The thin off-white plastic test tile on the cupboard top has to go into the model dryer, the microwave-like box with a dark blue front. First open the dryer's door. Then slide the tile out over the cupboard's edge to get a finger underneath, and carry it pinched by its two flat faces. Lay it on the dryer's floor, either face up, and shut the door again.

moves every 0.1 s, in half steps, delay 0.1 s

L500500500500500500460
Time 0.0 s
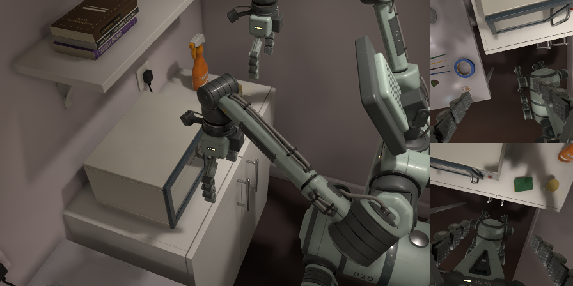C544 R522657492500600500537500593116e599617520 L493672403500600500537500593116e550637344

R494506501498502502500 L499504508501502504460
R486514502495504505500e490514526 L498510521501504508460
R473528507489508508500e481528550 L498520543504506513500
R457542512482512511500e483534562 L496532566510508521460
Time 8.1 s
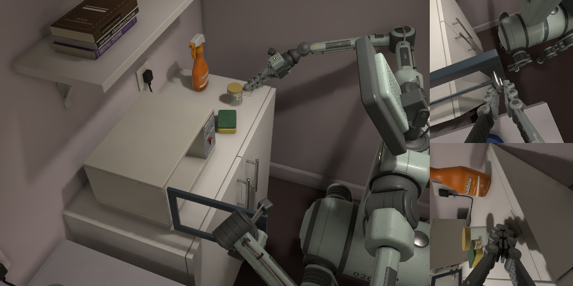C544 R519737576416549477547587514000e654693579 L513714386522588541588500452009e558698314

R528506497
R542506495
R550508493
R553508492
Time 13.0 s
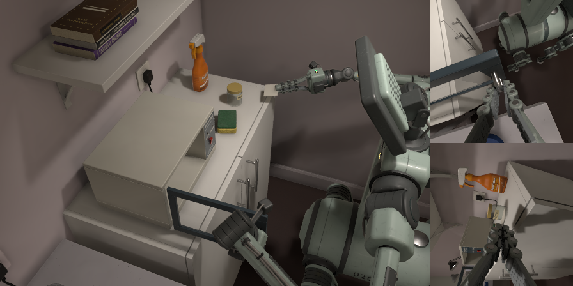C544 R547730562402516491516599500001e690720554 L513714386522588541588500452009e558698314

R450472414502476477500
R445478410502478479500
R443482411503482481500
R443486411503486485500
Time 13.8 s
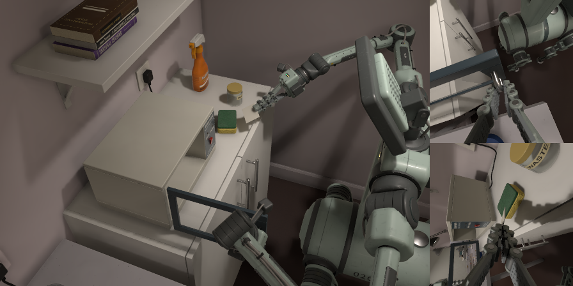C544 R525720523418546466544589514001e649690580 L513714386522588541588500452009e558698314

R457494406504504491500
R459492406505508493500
R458492404503512495500e358452469
R460494404503516495500
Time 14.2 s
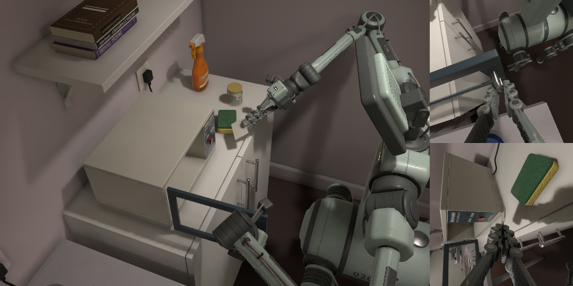C544 R513719500421554470551584518001e620678580 L513714386522589541588500452009e558698314

R464494403503520495500
R464496401502524498500
R460498404500528500500e360466397
R459502408500532502500e369470379
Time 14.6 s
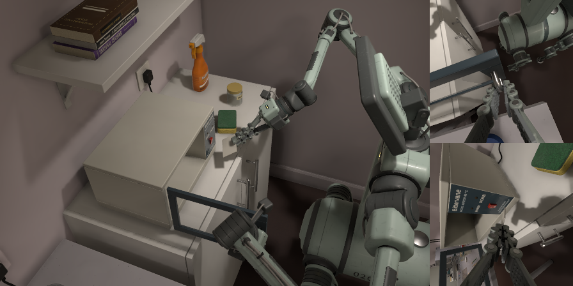C544 R504717478420557484556582511001e587670566 L513714386522589541588500452009e558698314

R462504415501532504500e388482374
R470506436499526504500
R481506461499518504500
R491504483
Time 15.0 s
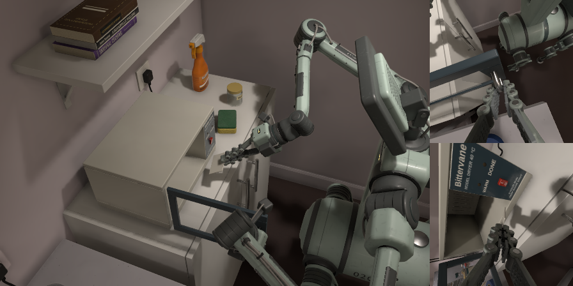C544 R496718460417556503556583498001e562665540 L513714386523588541588500452009e558698314

R497502494500502500500
hold
hold
R485502505
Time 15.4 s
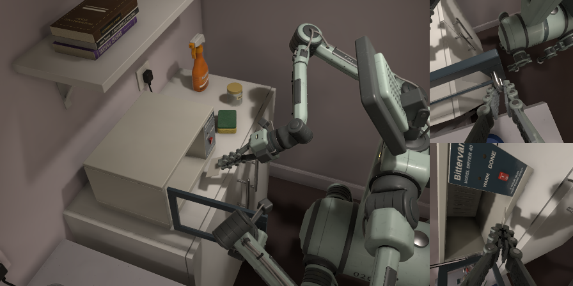C544 R495719458417555506555584496001e560665536 L513714386523588541588500452009e558698314

R465504508
R443506512
R426506515
R417504515
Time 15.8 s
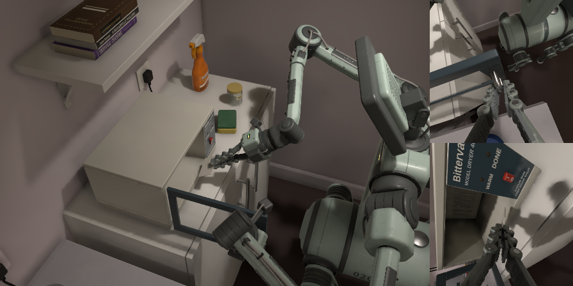C544 R487719460417555506555583496001e559667536 L513714386522588541588500452009e558698314

R417506515e490512492
R426512515
R439516513
R461518507
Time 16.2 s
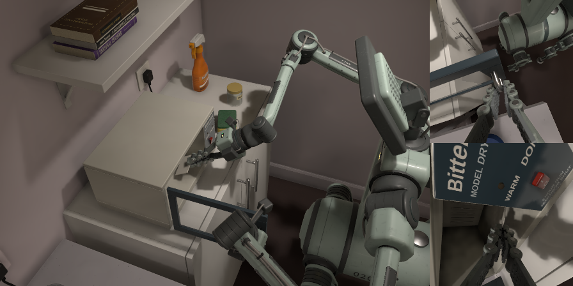C544 R472721463417555506555583496001e557671534 L513714386522588541588500452009e558698314

R478518502500500500510
R490512502
hold
hold
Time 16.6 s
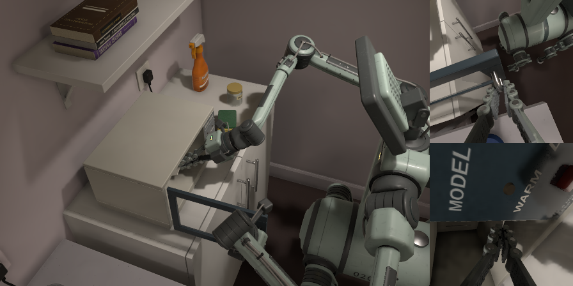C544 R464725464417555506555583496001e555674533 L513714386523588541588500452009e558698314

hold
hold
hold
R504504499499500496500
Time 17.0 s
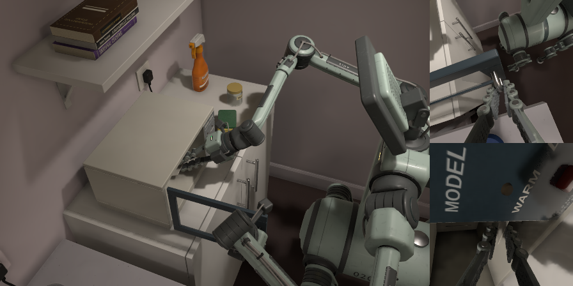C544 R464725464417555506555583496016e555674533 L513714386522588541588500452009e558698314

R508510499500500488500
R514510498499500482500
R523506494498500478500
R529502493499500482500
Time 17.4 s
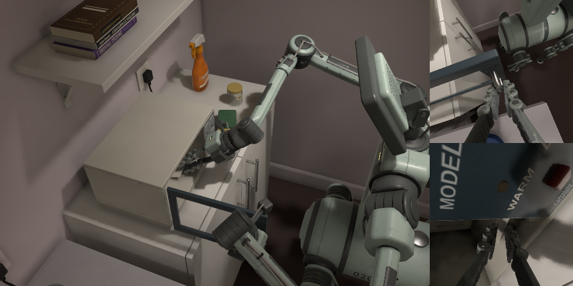C544 R465727464422562506562579496016e555673533 L513714386522588541588500452009e558698314

R533498492500500490500
R541492493499500496500
R549484491
R547484490
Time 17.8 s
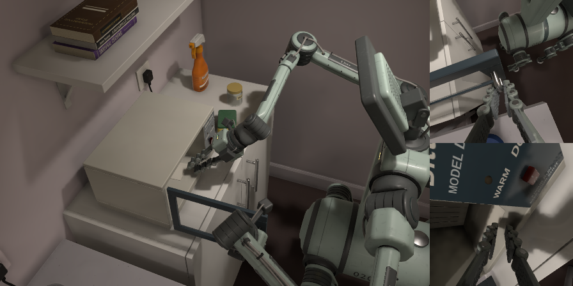C544 R473726462427569505568573495016e556671534 L513714386523588541588500452009e558698314

R535488492e509480503
R520494496
hold
hold
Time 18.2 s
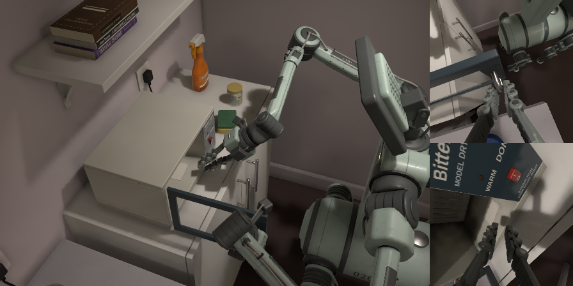C544 R481723460427569505568573495016e558667535 L513714386523588541588500452009e558698314

hold
R513492502500494502500
R527482505501488506500 L503500506500498500500
R543468513502480512500 L511500525500488500500
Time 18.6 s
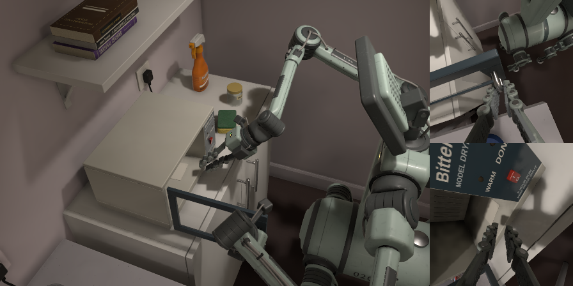C544 R483722461427568503568574497016e559667536 L513714386522588541588500452009e558698314

R550458519504476513522 L520502545500476500500
R541460525504480509500 L524502563500468500500
R527466524501486506540 L523502571500466500500
R515470526501488504540 L520502576500464500500
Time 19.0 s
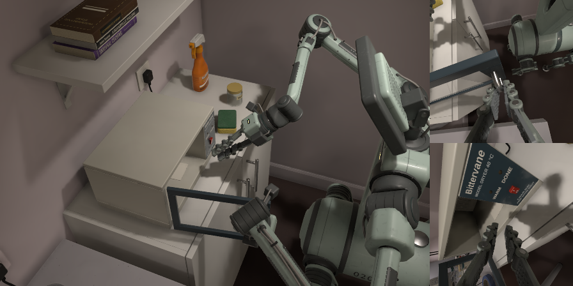C544 R492714465421561493561579509016e568664548 L517714397514589544595500470009e559699313

R509470529500490502540 L514502579502464500500
R506470531500492500540 L508502580502464498500
R502470534502492500540 L502502579502464498500
R496472535502494498540 L496502580502464500500e462444523
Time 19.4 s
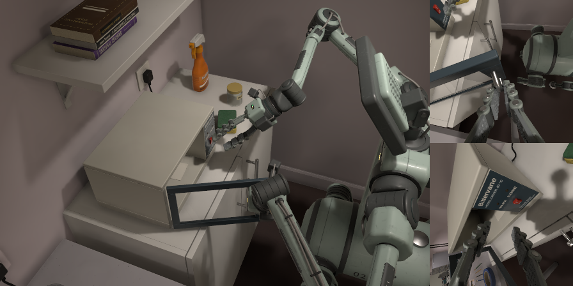C544 R495707472421560487559580514053e577663556 L520714414501589546600500498009e555693315

R492474536499496496540 L492502579502464500500e455440532
R489478539499496496540 L486502578502464500500e450436539
R487480539500494498528 L479502577502464500500
R483482542500496498500 L473502576502464500500
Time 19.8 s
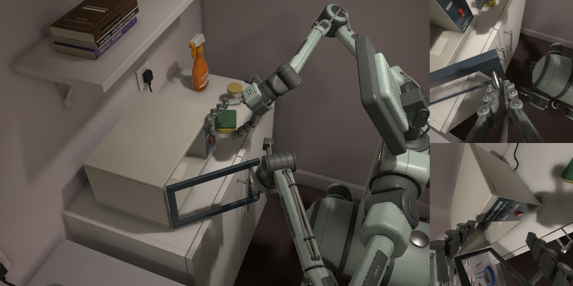C544 R493701480423562484560578516109e584663561 L517714431487589545596500526009e545679322

R481484542499496496500e523500514 L469502575500462500500
R479486540499496496500 L462502572500462500500
R479488542499496496500 L457502569500464500500
R477494541499496496500 L453502565502464500500
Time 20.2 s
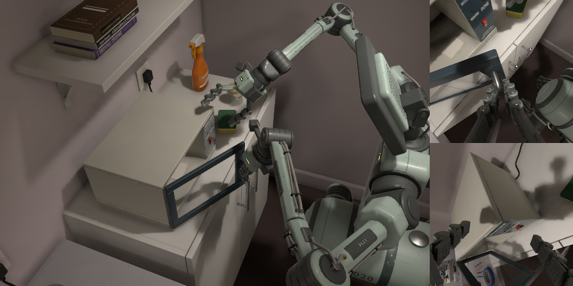C544 R489698489425564481561577518116e589664565 L510714447475589539585500553009e534662337

R477500539497496496500 L448502562502464500500
R481518528498496498500 L447502554500466500500e470462581
R485536517 L448502548500468500500
R491544506 L456502536502474500500
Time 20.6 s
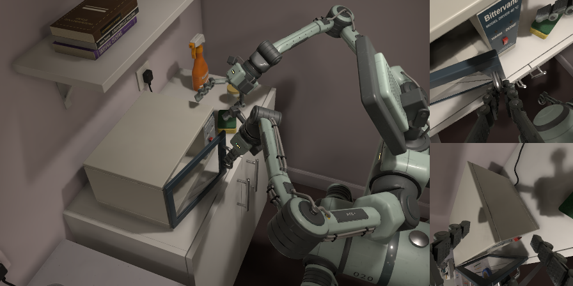C544 R484700497428565478562576519116e591667567 L499714460466589531568500574009e527650355

R498540498500500500500 L466502526502480502500
R503528495 L471504519500488502500
R506520497 L472508515500492500500
R508522497 L472512515500492500500
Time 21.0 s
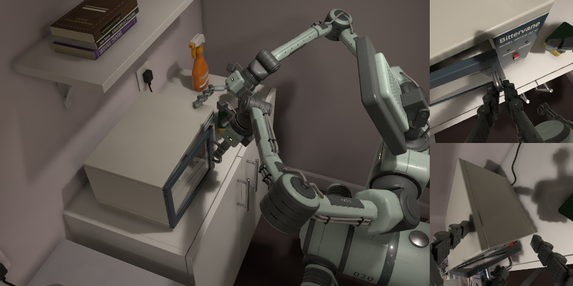C544 R483705497426564478561577518116e590671568 L491714466461588526557500582009e524646365

R508522497 L472514513500494500500
L468518514500494500500
L464520517500494500500
L472520511
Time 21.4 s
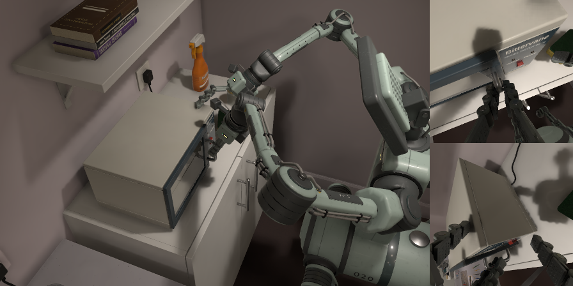C544 R484706496426563478560578518116e591671569 L488714468461589524553500585010e523646370

hold
L481516506503498504500
R500522500
hold
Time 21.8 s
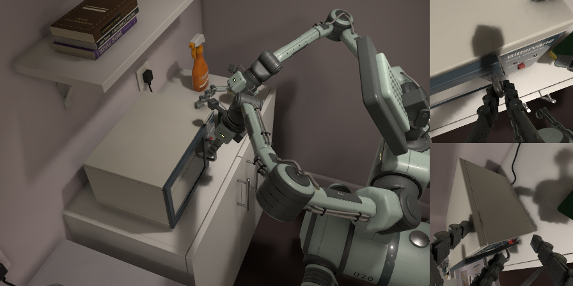C544 R484706496426563478560578518116e591671569 L486715469461589524552500586009e522646371

L486512502
R500516500 L494508501
R502510500 L500504498500500502523e499504496
L502504498e497506496
R500510500
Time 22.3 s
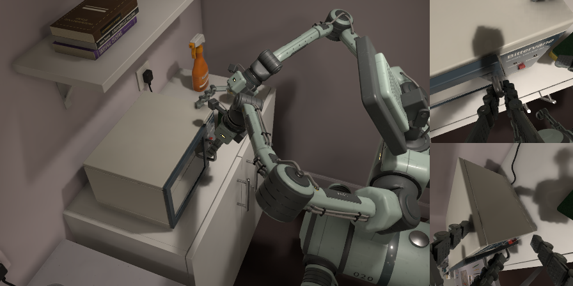C544 R484705496426563477561577518116e591671569 L486715469460588524551500586008e522646371

hold
R500510500
hold
hold
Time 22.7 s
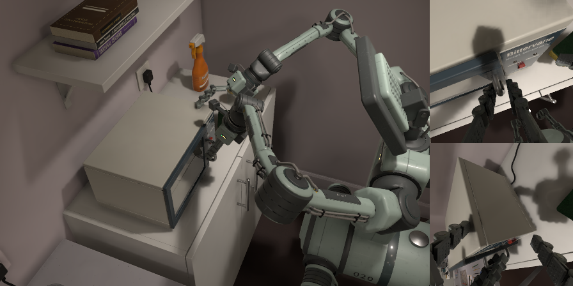C544 R485705496426564477561577519116e591671569 L487715468460588524551500586028e522646370

hold
R500508500 L500498500500500500528
R503496504e504486497 L509488496
R508482509 L523474490
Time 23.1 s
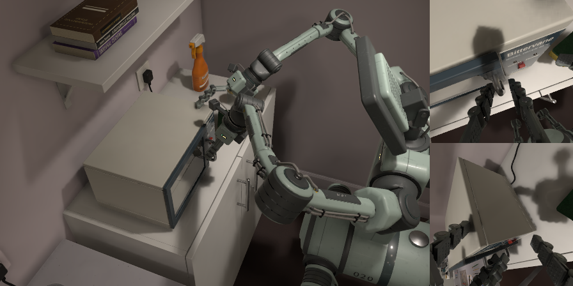C544 R485705496427564477561577519116e591671569 L487715468460588524551500586032e522646370

R521462513 L539458481
R535454514 L548446475
R536462510 L541454478
R528476507 L528468487
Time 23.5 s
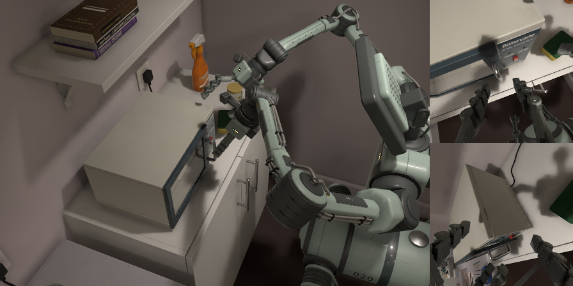C544 R490698499427565478562576519116e596667570 L496705464460588525552500586056e527643365

R513490504 L513484494
hold
L500502500
R498500500
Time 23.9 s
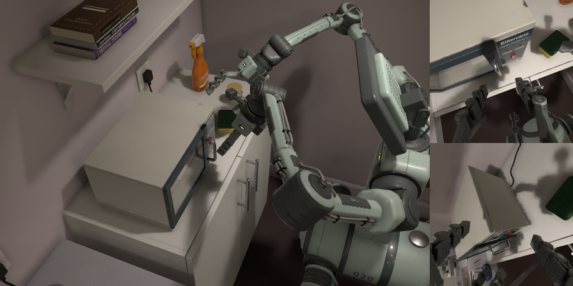C544 R493695500428565478562576519116e599667571 L498702463460588524552500586060e529641363

hold
R500500500
hold
hold
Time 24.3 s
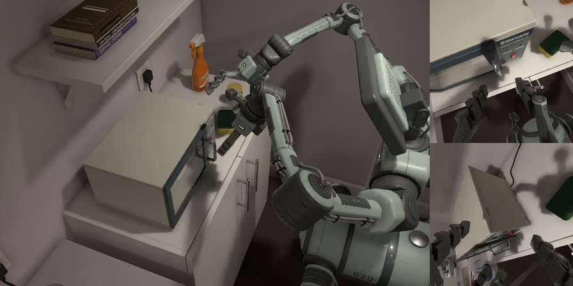C544 R493695500428565478563576519116e599667571 L498702463460588524552500586060e529641363

hold
hold
hold
hold
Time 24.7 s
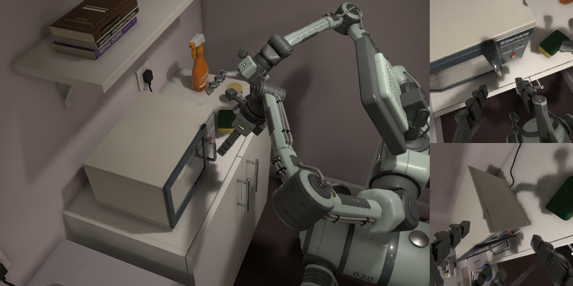C544 R493695500428565478562576519116e599667571 L498702463460588524552500586060e529641363

done
